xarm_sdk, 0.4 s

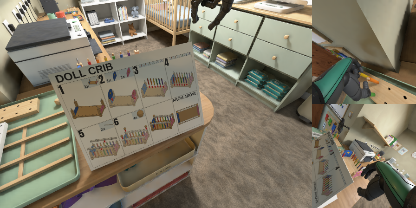R 656 -24 324, 8 29 -95, 26 92 30, 34, tips 15 22 124, 24 71 125, 6 71 125, -10 40 66, -21 39 60. L 417 796 132, 1 1 -100, 2 -100 -1, 16, tips 17 -25 107, 17 -69 108, 6 -44 74, -10 -40 66, -22 -39 59. Base. Head 11 34. Camera 170 18 458, 69 16 -71, 19 -98 -4
right.set_servo_cartesian([656.3, -23.7, 323.7, 162.7, -0.3, 164.1])
right.set_gripper_position(298)
right.move_thumb(14.9, 22.2, 124.2)
right.move_index(23.7, 70.8, 125.1)
right.move_middle(6.1, 71.0, 124.8)
right.move_ring(-9.7, 40.2, 65.7)
right.move_little(-21.4, 39.3, 59.6)
left.set_servo_cartesian([417.0, 795.6, 131.8, -179.3, -0.4, 0.9])
left.set_gripper_position(145)
left.move_thumb(17.3, -24.9, 106.5)
left.move_index(17.1, -68.9, 107.8)
left.move_middle(6.4, -43.6, 73.8)
left.move_ring(-10.1, -40.5, 65.7)
left.move_little(-21.6, -39.0, 59.4)
base.move(0.0, 0.0, 0.0)
head.move(11.4, 34.3)

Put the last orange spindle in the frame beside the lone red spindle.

right.set_servo_cartesian([656.0, -23.9, 324.0, 162.7, -0.3, 164.1])
right.set_gripper_position(297)
right.move_thumb(15.0, 22.3, 124.3)
right.move_index(23.6, 70.6, 125.1)
right.move_ring(-9.7, 39.6, 65.7)
right.move_little(-20.9, 39.1, 59.6)
left.set_servo_cartesian([417.0, 795.4, 128.7, -179.1, -0.5, 0.8])
left.set_gripper_position(150)
left.move_thumb(17.2, -24.2, 107.2)
left.move_index(17.2, -68.9, 107.7)
left.move_middle(5.7, -43.8, 74.0)
left.move_ring(-10.1, -40.5, 65.3)
left.move_little(-21.3, -38.9, 59.5)
